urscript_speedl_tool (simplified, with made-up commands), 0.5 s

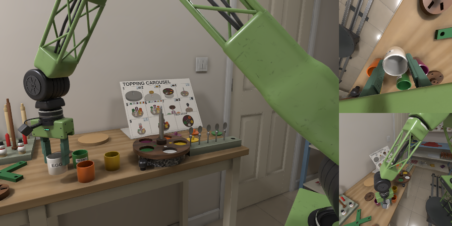R -348 308 645, 0 100 0, -97 0 23, 52. Base. Camera 376, 0 23 97, 100 0 0

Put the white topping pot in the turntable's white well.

speedl(in_tool([-0.102, -0.156, -0.069, 0.00, 0.01, -0.14]), a=5)
rq_move(151)
set_base([0.000, 0.000, 0.000])
